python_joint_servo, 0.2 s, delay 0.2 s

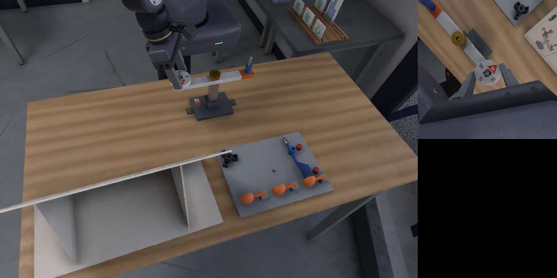R joints 30 26 115 27 45 -115, 367 -96 154, 13 30 -95, 90 -43 -1, 56. Torso joints 526. Base. Camera 909 -227 665, -53 23 -82, 31 95 7
arm.servo_j([0.530, 0.449, 1.999, 0.471, 0.794, -2.009])
arm.gripper.move(0.056)
torso.move(0.526)
base.move(0.000, 0.000, 0.000)

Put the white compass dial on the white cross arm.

arm.servo_j([0.531, 0.478, 2.005, 0.488, 0.762, -2.033])
arm.gripper.move(0.047)
